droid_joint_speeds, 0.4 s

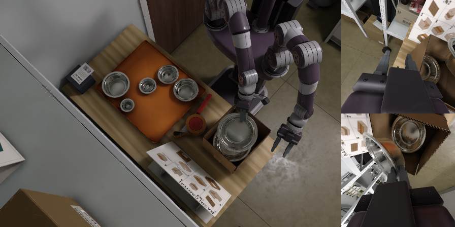R joints -57 22 17 84 -13 28 134, 373 253 1164, 35 34 -87, -84 -31 -46, 12. L joints 59 -6 55 105 -68 -35 33, 368 468 1096, 74 19 -65, 26 -97 1, 45. Torso joints 809. Base. Camera 853 399 2649, -17 -26 -95, -69 72 -7

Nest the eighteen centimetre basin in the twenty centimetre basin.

[0.06, 0.54, 0.04, -0.32, 0.31, 0.00, -0.07, 0.90, 0.00, -0.01, 0.00, 0.01, 0.00, 0.00, 0.00, 0.53, 0.000, 0.000, 0.000, 0.000]
